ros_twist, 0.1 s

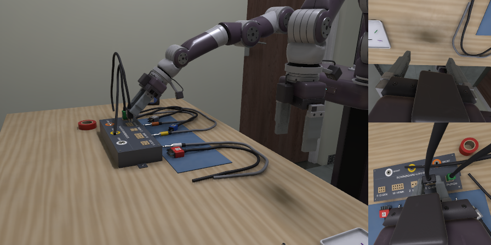R 762 -29 91, 67 11 -73, 16 -99 0, 32. L 459 398 131, 1 0 -100, 0 -100 0, 94. Camera 839 950 366, -23 -92 -31, -97 24 1

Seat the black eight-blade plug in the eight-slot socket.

right_twist: {linear: {x: -0.004, y: -0.004, z: -0.030}, angular: {x: 0.00, y: 0.00, z: 0.00}}
right_gripper: {position: 0.000}
left_twist: {linear: {x: 0.000, y: 0.000, z: 0.000}, angular: {x: 0.00, y: 0.00, z: 0.00}}
left_gripper: {position: 0.094}
